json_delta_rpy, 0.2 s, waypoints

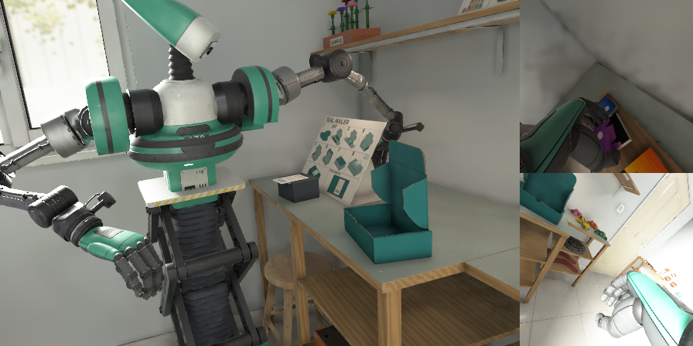R 432 -202 92, 22 22 -95, 65 69 31, 20, tips 15 29 124, 21 64 125, 4 64 125, -13 65 122, -27 67 110. L -64 797 51, -1 -4 -100, 95 -32 0, 51, tips 15 -14 124, 21 -81 125, 4 -81 125, -13 -80 122, -28 -78 109. Base. Camera 1078 -242 422, -90 38 -23, 41 91 -9

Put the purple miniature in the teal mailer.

{"right": {"position": {"x": 0.1, "y": -0.2, "z": -0.1}, "thumb": {"thumb_x": -0.2, "thumb_y": -0.2, "thumb_z": 0.0}, "index": {"index_x": 0.0, "index_y": -0.6, "index_z": 0.3}, "middle": {"middle_x": 0.0, "middle_y": 0.1, "middle_z": 0.0}, "ring": {"ring_x": 0.0, "ring_y": -0.3, "ring_z": 0.0}, "little": {"little_x": -0.1, "little_y": 0.1, "little_z": 0.0}}, "left": {"position": {"x": -0.5, "y": -1.1, "z": 24.7}, "rotation": {"roll": -0.1, "pitch": 0.0, "yaw": 0.0}, "grip": 0.38, "thumb": {"thumb_x": 0.3, "thumb_y": -16.5, "thumb_z": -2.2}, "index": {"index_x": -0.1, "index_y": 10.6, "index_z": -1.0}, "middle": {"middle_x": 0.0, "middle_y": 3.8, "middle_z": -0.9}, "ring": {"ring_x": 0.5, "ring_y": 2.6, "ring_z": -0.1}, "little": {"little_x": 0.0, "little_y": 0.2, "little_z": 0.0}}, "base": {"forward": 0.1, "left": 0.1, "turn_left": 0.0}}
